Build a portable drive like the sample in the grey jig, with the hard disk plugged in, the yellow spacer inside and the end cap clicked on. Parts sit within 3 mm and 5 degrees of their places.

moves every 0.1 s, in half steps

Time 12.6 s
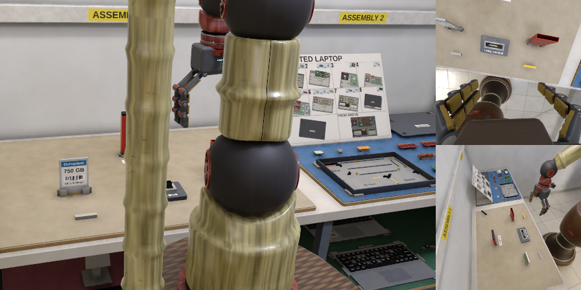C524 R504616546500600501583500555132e514486461

R500496497
B500497503
B500490512
B500480525
B500469538
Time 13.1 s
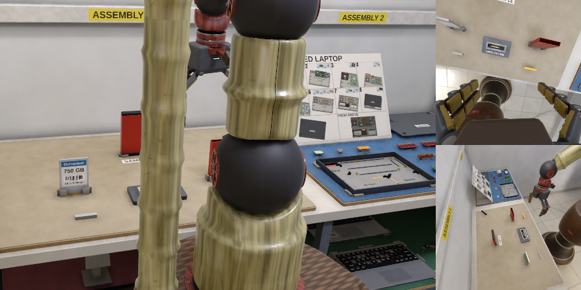C524 R501616548500600501580499560132e516486463

B500460548
B500453556
B501448564
B502443569
B502441571
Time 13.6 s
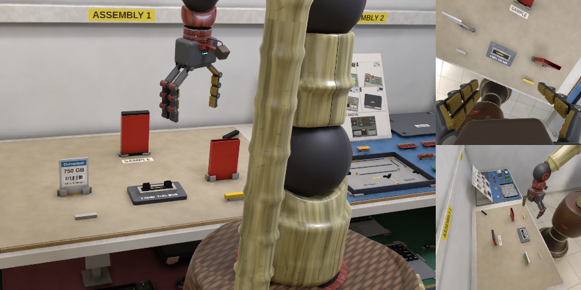C524 R492616556500600501565500576132e525486476

B502441572
B502442570
B501446565
B501451559
B501458551
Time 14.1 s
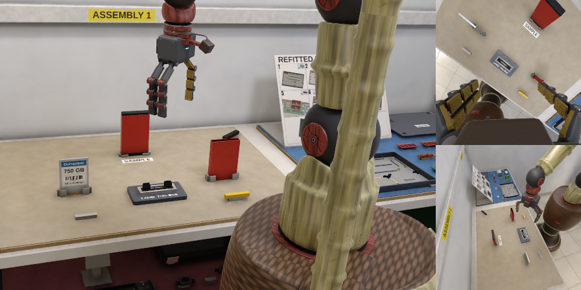C524 R481616563500600500544500590132e533486493

B500467541
B500476529
B500486517
hold
hold
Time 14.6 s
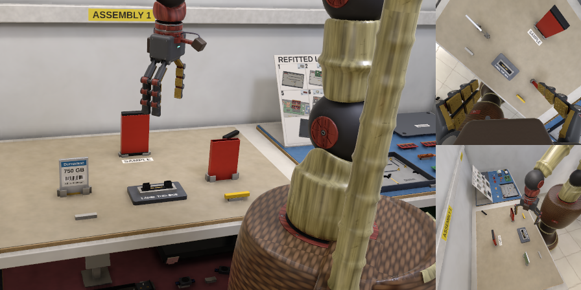C524 R477616564500600500537500593132e534486500

hold
hold
hold
R489502498500500500460
R472506492500498500460
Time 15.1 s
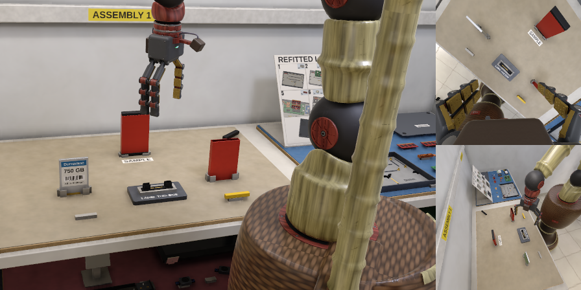C524 R475617564500600500537500593132e533486500

R457512489500492500460
R445516487500486500500
R438520486502480501460
R437520487502474501460
R437520487499470502460
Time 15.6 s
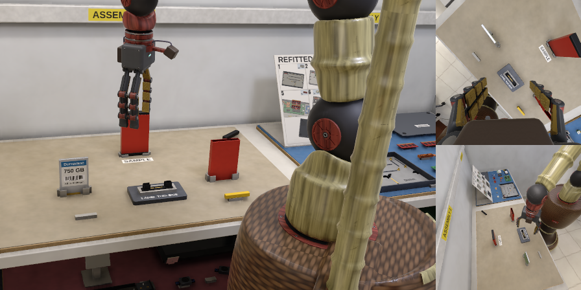C524 R459623561500600500520500598098e524491504

R435522486500466503460
R435524486500462503460
R437524487502462501460
R437524487502464501460
R437524487499464502460
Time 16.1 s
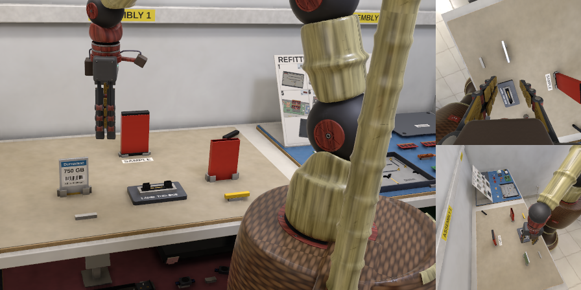C524 R441630557500600500485500599052e511498507

R438526489499468502465
R438528489500472503500
R443530490500478503500
R448532489502486501500
R465532491502492501500
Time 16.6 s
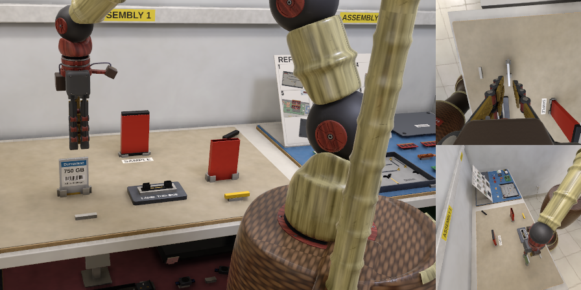C524 R425639555500600500465500594022e499508509

R481526494
R496514499
R503506500
hold
hold
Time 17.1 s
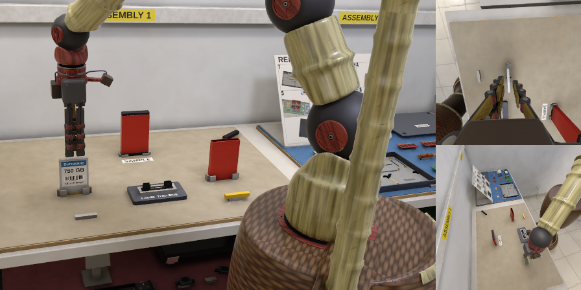C524 R423643554500600500464499593022e496511510

hold
hold
hold
R504494498
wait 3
R498510499500500500496
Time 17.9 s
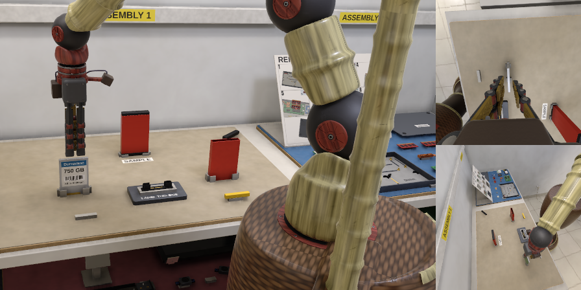C524 R424643554500600500464499593022e496510510

R498524499
R498538499
R500542500
R503534500
R504520498499500502482
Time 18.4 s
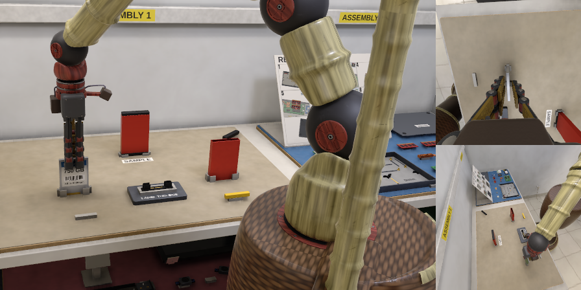C524 R423653554500600500464500593018e493516512

R504508498
R503504500
hold
hold
hold
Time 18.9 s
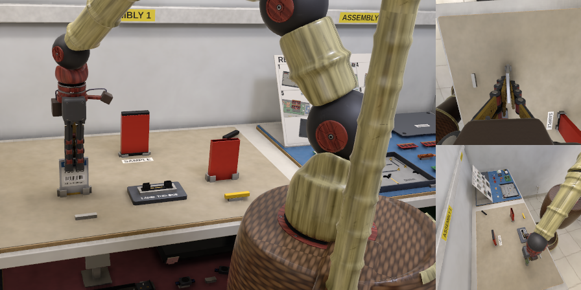C524 R423654554499600500464500593007e492516512

R501486498
R501468498
R503448500
R511436499
R536434502
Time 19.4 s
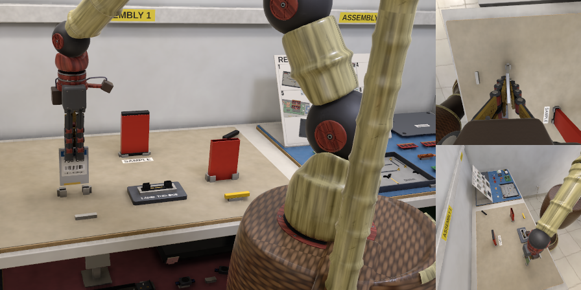C524 R424645554499600500464500593006e496511510

R561438506
R584452510500500500500
R597468510
R601482511
R601492511
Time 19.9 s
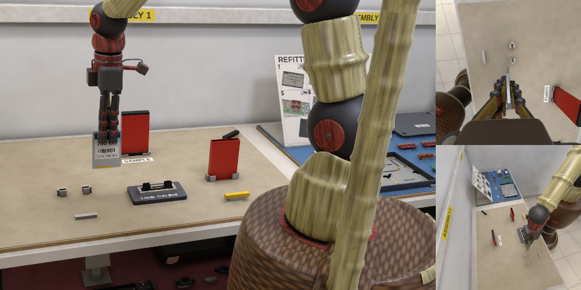C524 R446634557498600500464499593006e512499507

R604502511
R601508511501498498500
R590514509
R574520506
R547526504
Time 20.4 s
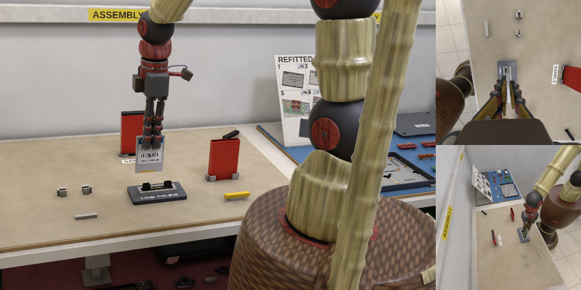C524 R471638560498600500463499593006e524494507

R526530501
R511524499
R504514498
R503504497
hold
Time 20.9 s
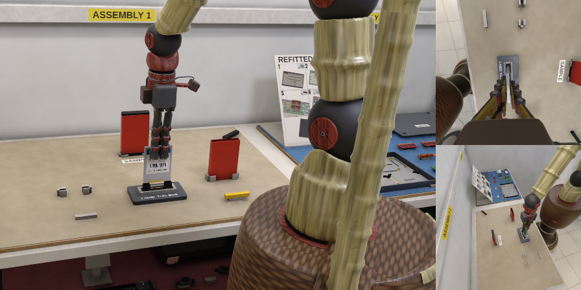C524 R474644561499600500463499593006e523496510

hold
hold
hold
hold
R500496497
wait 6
R501498498
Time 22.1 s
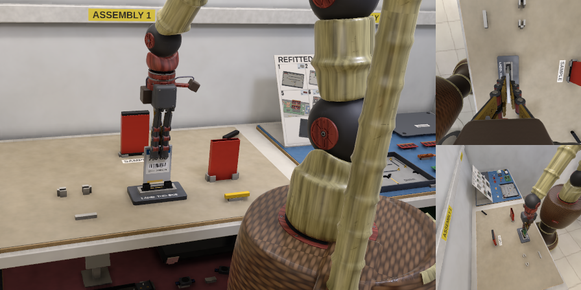C524 R474644561499600501463499593006e523496510

R503500500497502500500
R503502500
R503504500
R501504498
R503504497
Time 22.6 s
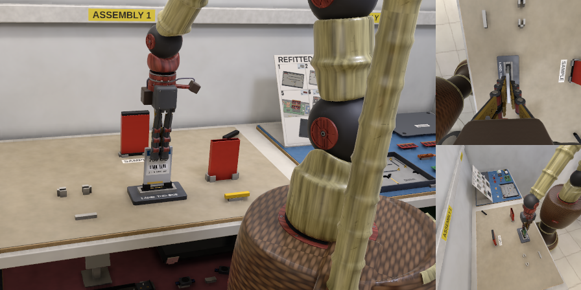C524 R474645561499600499464501593006e523497511

hold
hold
R501498496
R501492496
R503490497
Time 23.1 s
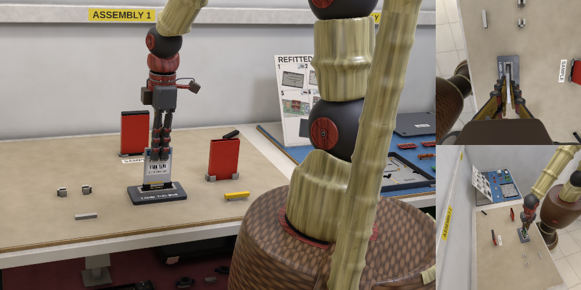C524 R474645561499600499464500593006e523497511

R501490498
hold
R501494498
hold
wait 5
R503498497
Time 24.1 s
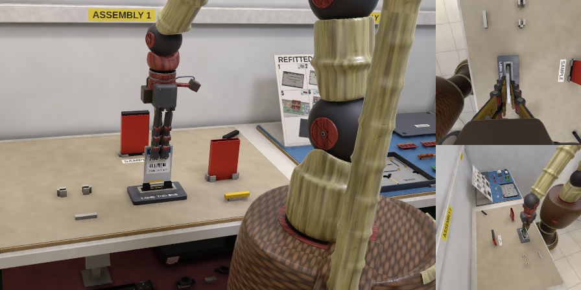C524 R474644561499600499464500593006e523497510

R503502497
R501504498
R501504498
R501504498
hold
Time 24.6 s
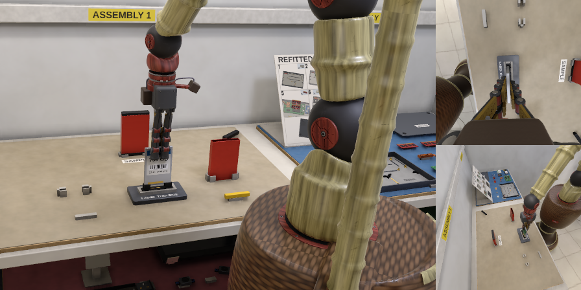C524 R474645561499600499464500593006e523497511

hold
R503498497
R503492497
R503490497
R501490498
hold
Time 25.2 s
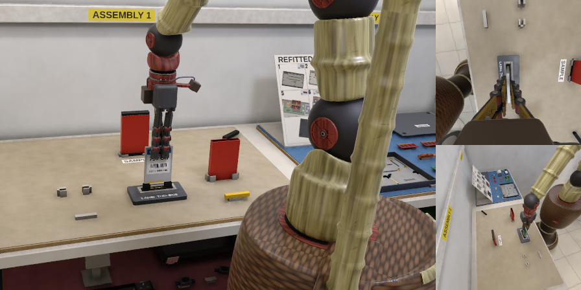C524 R474644561499600499464500593006e523497510

hold
hold
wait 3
R503496497503500500500
R503498497
R503500497502498501500
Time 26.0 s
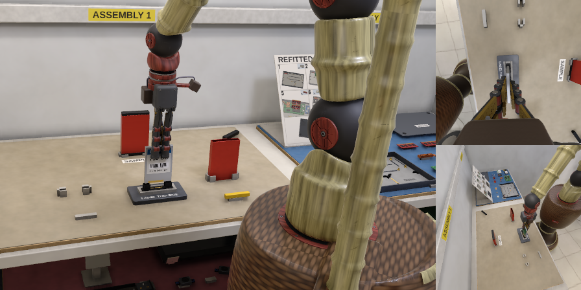C524 R474644561499600500464499593006e523496510

R501504498
R501504498
R501504498
hold
hold
